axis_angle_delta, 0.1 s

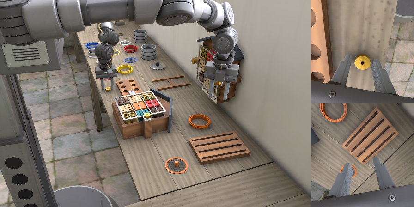R 661 -196 1049, 0 0 -100, 85 -52 0, 40. L 291 364 820, 0 0 -100, -100 6 0, 38. Base. Camera 231 -1013 1585, 19 82 -54, 97 -23 0

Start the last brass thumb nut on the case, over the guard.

right position: 0.0 0.0 0.0
left position: 0.0 0.0 -0.4; rotation: -0.30 -0.82 0.49 0.1
base: 0.0 0.0 0.0
